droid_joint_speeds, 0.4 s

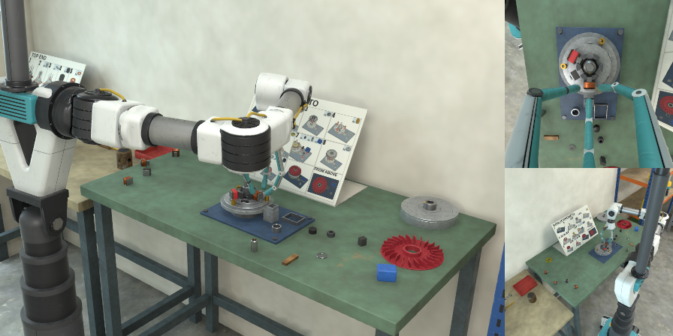R joints 83 90 -76 106 -85 91 -126, 407 -437 92, 1 8 -100, 80 -60 -4, 34, tips 0 -26 199, 24 14 199, -13 8 199. Torso joints 322. Base. Camera -921 -1222 791, 79 49 -38, 53 -85 1

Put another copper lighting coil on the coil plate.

[0.18, -0.19, 0.26, 0.11, 0.11, 0.41, 0.72, 0.78, 0.000, 0.000, 0.000, -0.004, -0.004, 0.000, -0.005, 0.003, 0.000, 0.000, 0.000, 0.000, 0.000]
